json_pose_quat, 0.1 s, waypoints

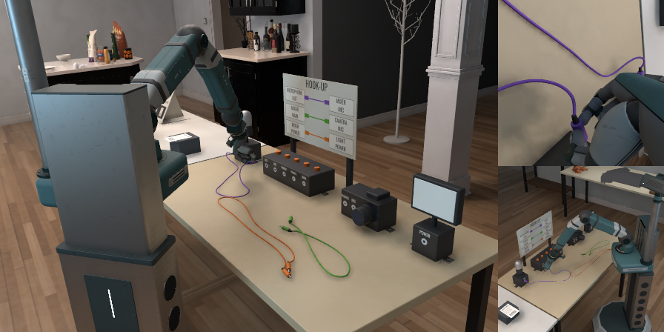R 662 -114 65, 18 -61 -77, 56 70 -43, 3, tips 18 33 107, 19 58 108, 6 45 62. Base. Camera -913 -639 672, 89 31 -35, 31 -95 -6
{"arm": {"position": [0.662, -0.114, 0.065], "rotation": [0.179, 0.254, 0.905, -0.289], "gripper": 0.003, "thumb": [0.018, 0.033, 0.107], "index": [0.019, 0.058, 0.108], "middle": [0.006, 0.045, 0.062]}, "base": [0.000, 0.000, 0.000]}

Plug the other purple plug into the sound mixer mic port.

{"arm": {"position": [0.659, -0.120, 0.051], "rotation": [0.183, 0.262, 0.904, -0.285], "gripper": 0.000, "thumb": [0.019, 0.043, 0.101], "index": [0.020, 0.048, 0.103], "middle": [0.006, 0.045, 0.063]}}
